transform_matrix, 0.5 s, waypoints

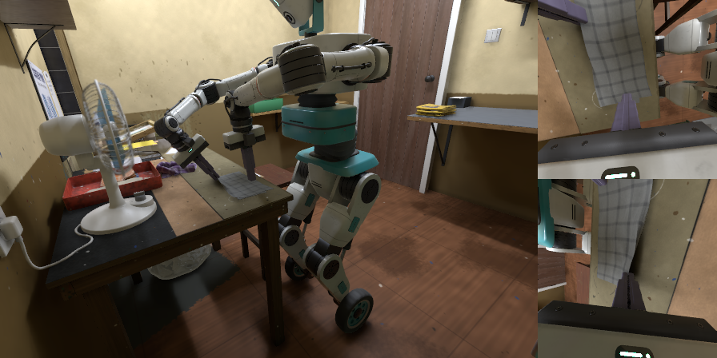R 414 -167 776, -54 0 -84, 84 1 -54, 2. L 344 13 811, -9 0 -100, -100 -1 9, 0. Base. Camera 707 749 1134, -47 -80 -38, -85 53 -6
right matrix: -0.012 0.840 -0.543 0.414 1.000 0.012 -0.002 -0.167 0.005 -0.543 -0.840 0.776; gripper: 0.002
left matrix: 0.005 -0.996 -0.089 0.344 -1.000 -0.005 0.001 0.013 -0.001 0.089 -0.996 0.811; gripper: 0.000
base: 0.000 0.000 0.000

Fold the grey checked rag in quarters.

right matrix: -0.011 0.839 -0.543 0.414 1.000 0.012 -0.002 -0.167 0.004 -0.543 -0.840 0.776; gripper: 0.003
left matrix: 0.008 -1.000 -0.017 0.283 -1.000 -0.008 0.006 0.018 -0.006 0.017 -1.000 0.798; gripper: 0.003
